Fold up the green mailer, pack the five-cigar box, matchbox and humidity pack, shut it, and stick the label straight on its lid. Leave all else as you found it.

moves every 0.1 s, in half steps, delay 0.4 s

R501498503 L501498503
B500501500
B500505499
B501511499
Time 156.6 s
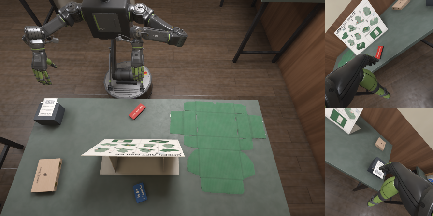C563 R345698403500600500499500400096t515488623i521606624m504606625r487607622l472604602e298694469 L461711422499600500502500600096t515512623i521394624m504394625r487393622l472396602e526693476

B501516498
B501521497
B502526496
B502531496
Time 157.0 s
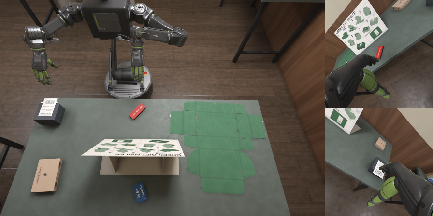C563 R346698404500600500499500400096t515488623i521606624m504606625r487607622l472604602e298694469 L462711422500600500502500600096t515512623i521394624m504394625r487393622l472396602e527693476

B502535496
L502498501 B503539495
B503543494
B503548493
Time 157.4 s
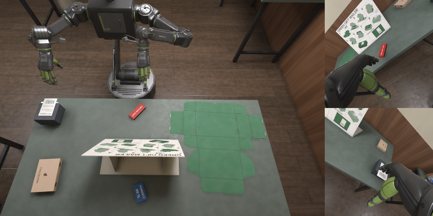C563 R355698403500600500498500400096t515488623i521606624m504606625r487607622l472604602e307694469 L471711421500600500503500600096t515512623i521394624m504394625r487393622l472396602e535693474

B503552493
B504556493
B504558493
B504561492
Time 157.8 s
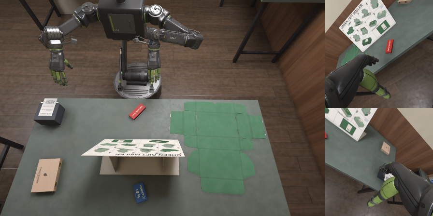C563 R370698403500600500496500400096t515488623i521606624m504606625r487607622l472604602e323694469 L486711418500600500504500600096t515512623i521394624m504394625r487393622l472396602e551693470

B504564491
B505566491
B505568491
B505570491
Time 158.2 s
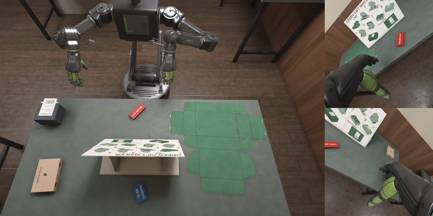C563 R392698401500600500494500400096t515488623i521606624m504606625r487607622l472604602e345694469 L509711414499600500506500600096t515512623i521394624m504394625r487393622l472396602e574693465

B505571491
B505571491
B505572490
B505572490
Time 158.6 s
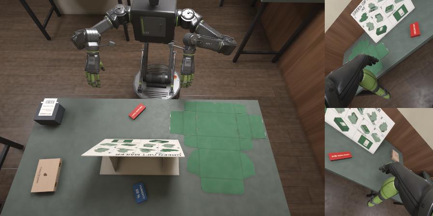C563 R421698399500600500491500400096t515488623i521606624m504606625r487607622l472604602e380694468 L538711408500600500510500600096t515512623i521394624m504394625r487393622l472396602e608693456

B505572490
B505572491
B505571491
B505569491
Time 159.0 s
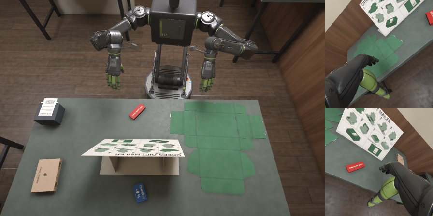C563 R446698396500600500488500401096t515488623i521606624m504606625r487607622l472604602e402694467 L563711402499600500512500599096t515512623i521394624m504394625r487393622l472396602e630693450

R499498502 B505567491
B504564492
B504562492
B504560492
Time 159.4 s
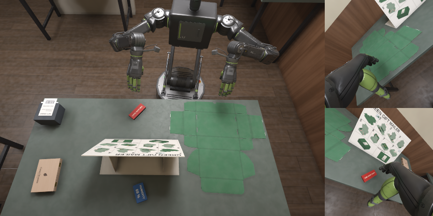C563 R473698392499600500485500401096t515488623i521606624m504606625r487607622l472604602e431694464 L590711395499600500515500599096t515512623i521394624m504394625r487393622l472396602e659693440

B504557492
B504553493
B503549493
B503546494
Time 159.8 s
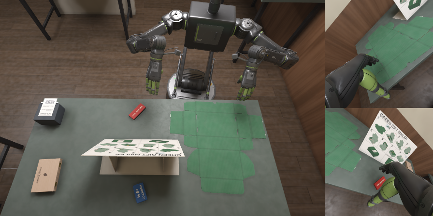C563 R497698388500600500483500401096t515488623i521606624m504606625r487607622l472604602e458694460 L615711388499600500518500598096t515512623i521394624m504394625r487393622l472396602e685693431

B503542495
B503537495
B502532495
B502528496
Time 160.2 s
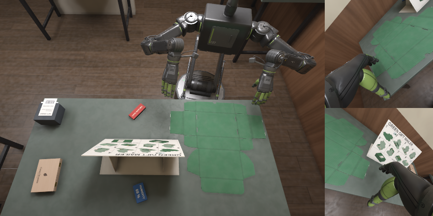C563 R519698384499600500481500402096t515488623i521606624m504606625r487607622l472604602e484694457 L636711381499600500520500598096t515512623i521394624m504394625r487393622l472396602e710693421

B501523497
B501518498
B501513499
B501508499
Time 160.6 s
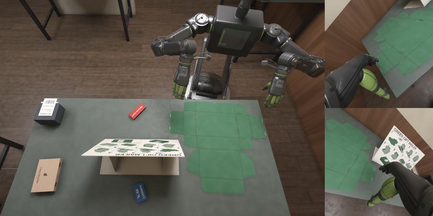C563 R531698381499600500479500402096t515488623i521606624m504606625r487607622l472604602e495694455 L648711377499600500521500598096t515512623i521394624m504394625r487393622l472396602e721693417

hold
hold
hold
hold
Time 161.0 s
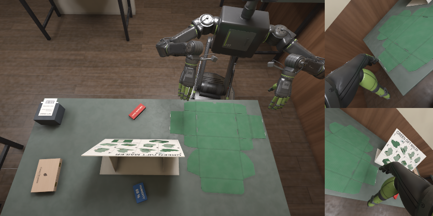C563 R537698380499600500479500402096t515488623i521606624m504606625r487607622l472604602e503694453 L654711375499600500522500598096t515512623i521394624m504394625r487393622l472396602e728693414

hold
hold
R501504503 L501504503
R499518502e500518500 L501516503e500518500
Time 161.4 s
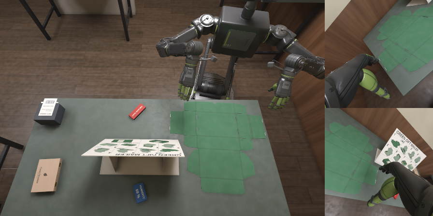C563 R537698380500600500479500402096t515488623i521606624m504606625r487607622l472604602e504694453 L654711375499600500522500598096t515512623i521394624m504394625r487393622l472396602e729693414

R499532502e501536498 L499532502e498536499
R501538503e501542498 L500538500e498542499
R502530501e501536498 L500532500e498536499
R502518501e501522498 L501520503e500524500
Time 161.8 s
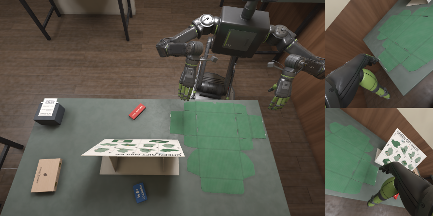C563 R537699380500600500479500402096t515488623i521606624m504606625r487607622l472604602e504694454 L654711375499600500522500598096t515512623i521394624m504394625r487393622l472396602e729693414

R501504503 L501504503
hold
hold
hold
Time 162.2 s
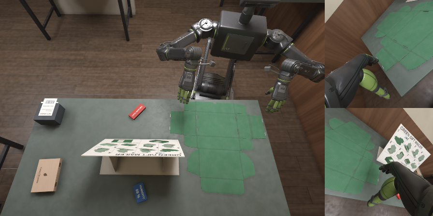C563 R537707380500600500479500402096t515488623i521606624m504606625r487607622l472604602e504702453 L654720374499600500522500598096t515512623i521394624m504394625r487393622l472396602e729701414

hold
R502498501
R507500500501500496500
R514502497499498490500
R519504496499498487500e498502503
R527504496499498483500e493494507
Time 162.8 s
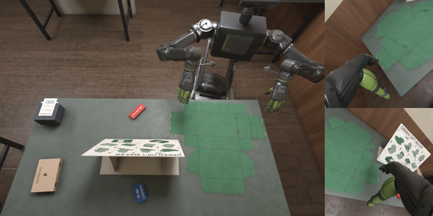C563 R537707380500600500479500402096t515488623i521606624m504606625r487607622l472604602e504703453 L654720374499600500522500598096t515512623i521394624m504394625r487393622l472396602e729702414

R534504496498498477500e497498505
R541504496500496471500e497500505
R547502495499496466500e494500508
R550504497502500461500e494502508
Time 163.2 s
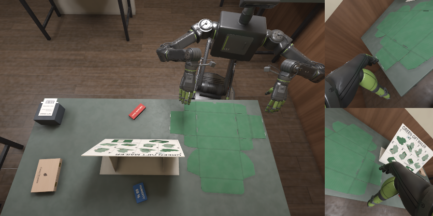C563 R540708379506600500480502402096t515488623i521606624m504606625r487607622l472604602e504703453 L654720374499600500522500598096t515512623i521394624m504394625r487393622l472396602e729702414

R556496499504502455500e494498508
R560492500506502448500e496498507
R560486500509504443500e496502509 Le500494500
R559474498511508437500e494504513
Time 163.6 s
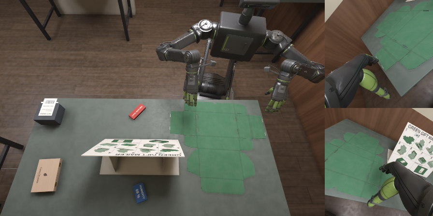C563 R549709378526597501483506402096t515488623i521606624m504606625r487607622l472604602e503703455 L654720375499600500522500598096t515512623i521394624m504394625r487393622l472396602e729703413

R556466499515512431500e493504514
R548460496520514427500e493504514
R537448491525518423500e493502514
R523440484528522418500e492500516
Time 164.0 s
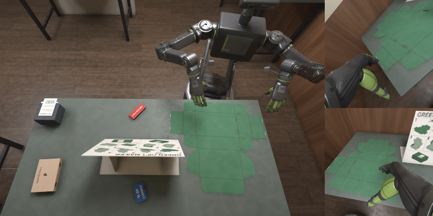C563 R564707377560580505485517403096t515488623i521606624m504606625r487607622l472604602e502703456 L654720374499600500522500598096t515512623i521394624m504394625r487393622l472396602e729702413

R507436476533526414500e491500518
R487432465537528409500e493502514
R467432456542532405500e494500513
R445438446545534400500e494500513
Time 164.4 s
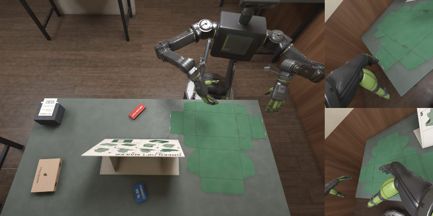C563 R576697376593536506490539408096t515488623i521606624m504606625r487607622l472604602e500703459 L654720374499600500522500598096t515512623i521394624m504394625r487393622l472396602e729702414

R426448441546536399500e495502511
R414464438545538400500e495500511
R412478441544538402500e498496503
R416492449541538407500
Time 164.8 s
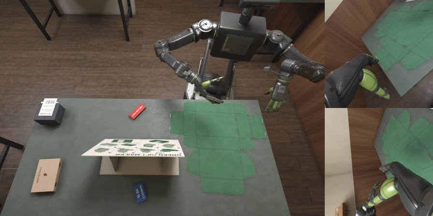C563 R574680368595471485509565425096t515488623i521606624m504606625r487607622l472604602e499703462 L654720374499600500522500598096t515512623i521394624m504394625r487393622l472396602e729702414

R427504458537536412500
R443514467534534417500
R456522476529532423500
R470530487528532430500
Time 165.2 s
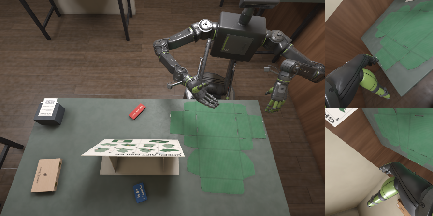C563 R555670352544428446543570443096t515488623i521606624m504606625r487607622l472604602e498702464 L654720374499600500522500598096t515512623i521394624m504394625r487393622l472396602e729702414

R479536496527532434500e511492476
R486540503528532437500e511486476
R488546511527532438500e514490476
R485550519527536441500e513490477
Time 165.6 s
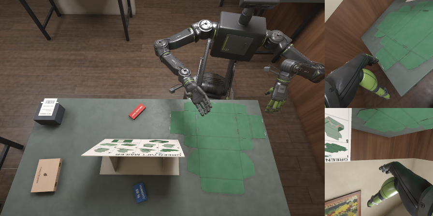C563 R539673343483438423568549445096t515488623i521606624m504606625r487607622l472604602e499701461 L654720374499600500522500598096t515512623i521394624m504394625r487393622l472396602e729702414

R479558524530540441500e514488476
R468560529532546437500e513484477
R458556534533552433500e512476479
R453550538533554433500e509474482
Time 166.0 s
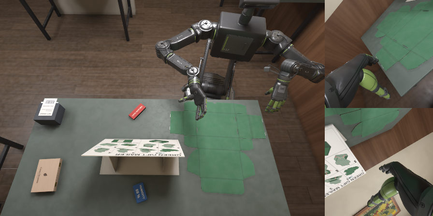C563 R534684343442475423572528437096t515488623i521606624m504606625r487607622l472604602e502700456 L654719374499600500522500598096t515512623i521394624m504394625r487393622l472396602e729702414

R456538538530554433500e510476485 Le500502500
R461524537525552437500e509476487 Le500502500
R471518533523546441500e507478490 Le498502499
R479508532519542443500e505480496
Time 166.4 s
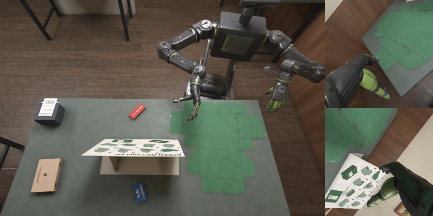C563 R526699349419525447557514419096t515488623i521606624m504606625r487607622l472604602e504696452 L654720374499600500522500598096t515512623i521394624m504394625r487393622l472396602e729702413

R486500532517540446500e506480494 Le502496501
R494494530516536451500e505482496
R502488526514530454500e504480498
R506488523513526458500e505486496
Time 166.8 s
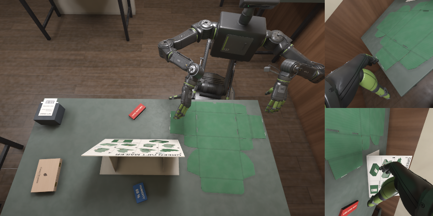C563 R518708358430570487529512405096t515488623i521606624m504606625r487607622l472604602e506691449 L654720374499600500522500598096t515512623i521394624m504394625r487393622l472396602e729703413

R507482522510524463500e504486493
R508482520509520468500e503490499
R509482518509516472500e503488499
R509484516508514477500e504490498
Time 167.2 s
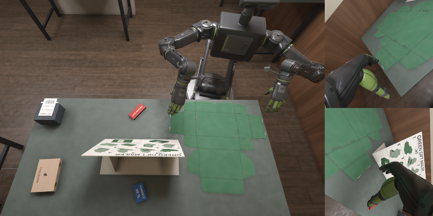C563 R517709365461591513508518402096t515488623i521606624m504606625r487607622l472604602e507687449 L654720374499600500522500598096t515512623i521394624m504394625r487393622l472396602e729702414

R507484512506510480500e503492495
R506488509504508486500e502492497
R506492506503504492500
R502494504501502496500
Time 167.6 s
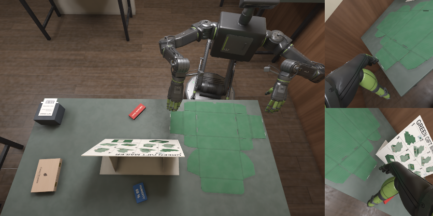C563 R520705370491596526498526403096t515488623i521606624m504606625r487607622l472604602e508684448 L654720375499600500522500598096t515512623i521394624m504394625r487393622l472396602e729702414

hold
hold
hold
hold
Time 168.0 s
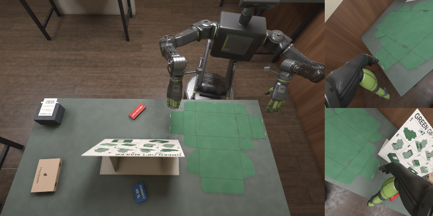C563 R521704371501596529495529404096t515488623i521606624m504606625r487607622l472604602e508683448 L654720374499600500522500598096t515512623i521394624m504394625r487393622l472396602e729702414

R501498503
R499496504
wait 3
Lt502499500i500499499
Lt527482502i501494497m500494499r500498500
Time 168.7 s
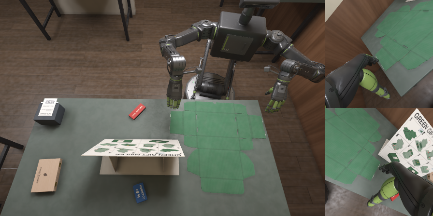C563 R521703372501596529495529404096t515488623i521606624m504606625r487607622l472604602e508683448 L654720374499600500522500598096t515512623i521394624m504394625r487393622l472396602e729702414

Lt554452492i503477488m500480496r499489496l498497498
Lt556425473i504470481m500466488r497476488l495493495
Lt524412456i504474480m500467484r496472483l491486489
Lt488429459m500480486l490484486
Lm500490491r498490492l493489489
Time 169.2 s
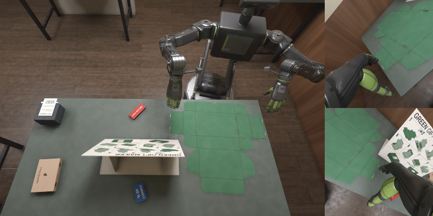C563 R521703372501596529495529404096t515488623i521606624m504606625r487607622l472604602e508683448 L654720374499600500522500598096t532503625i522390622m504390625r487391621l472396602e729702414

Lt483484491i501495495m501492492r499492492
Lt492495497m501495495l499500499
Rt502501500i500501499 Lm500497497l500499498
Rt527518502i501506497m500506499r500502499 Lt498499500i500499498m500499499l499497496
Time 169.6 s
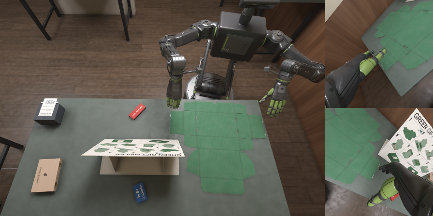C563 R521703372501596529495529404096t515488623i521606624m504606625r487607622l472604602e508683448 L654720374499600500522500598034t568406580i526360601m504354609r484362605l462381591e729702414

Rt554548492i503523488m500519496r499511496l498503498 Li500499498l499496496
Rt556575473i504530481m500534487r497525488l495507495
Rt524588456i504526480m500533484r496528484l491514489 Li500499498l500497497
Rt488571459m501522486l490516486 Ll500500499
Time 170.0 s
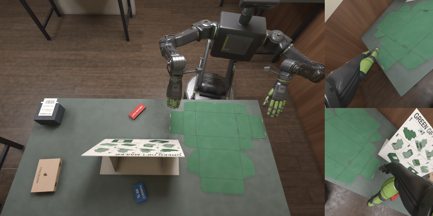C563 R521703372501596529495529404096t517489623i521606624m504607625r487607622l472604602e508683448 L654720374499600500522500598030t555397575i527356597m504347602r483356598l461382591e729702414

Rm501510491r498510492l493511489 Ll500500499
Ri501505495m500507493r499508492 Ll499498498
Rt493505497m500505495r499506493l499500499
R507508490t496502499l500501499 L493498486506498499500l500499499
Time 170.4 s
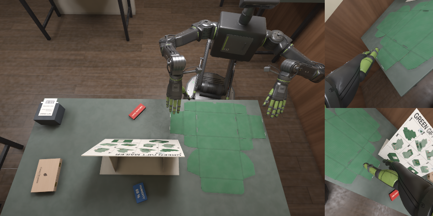C563 R521703372501596529495529404049t579577590i525637604m504644611r484634608l465614596e508683448 L654720374499600500522500598029t555396575i526358599m504347602r483356598l460378587e729702414

R518530462i500501498l499503496 L472498445517490497500
R529552435i500501498l499503496 L453500411525484495500
R533560426l499503497 L448500398529484496500
R530558433i500501498l499503496 L452502406527484496500
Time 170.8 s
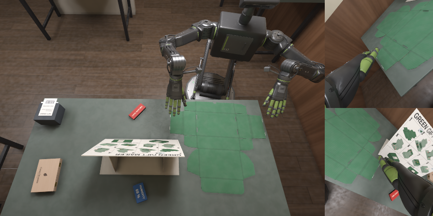C563 R522704371501596529495529404030t556603575i527644597m504653602r482644598l461618591e508683448 L654720373500600501521499598028t555396575i526359600m504347602r483356598l460377585e728702413

R523552451l500503496 L461510426519486496500
R516550470 L473522451514490497500
R508550488 L488538475
R504542498 L497540493
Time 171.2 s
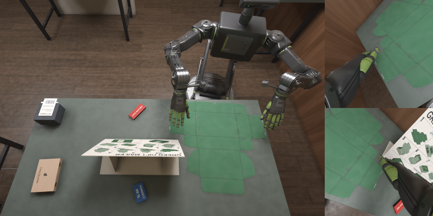C563 R528715358502595530496530405029t555603575i526642599m504653602r482645597l460620589e515685440 L645720356501598520511480597028t555396575i526359600m504347602r483356598l460377585e712701402

R502522501 L500522500
L502504501500500500500
hold
hold
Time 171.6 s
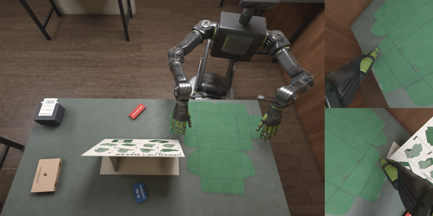C563 R530727352501596529496530405029t555603575i526641600m504653602r482645597l461620588e521690434 L640727347502596530505470595028t555396575i526359600m504347602r483356598l460377585e699700397

hold
hold
L499496502
hold
L501496503
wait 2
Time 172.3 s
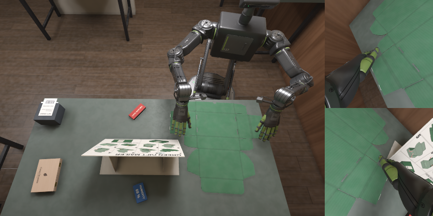C563 R531728352501596529496529404029t555603575i526641600m504653602r482645597l461620588e520692435 L640728347501596529505470595028t555396575i526359600m504347602r483356598l460377585e700702397

R499520504 L501522503
R498544506 L499548504
R499550509 L498554506e508524506
R501540510500502500500e492516509 L499544509e513516506
R502532511 L503530514e510518507
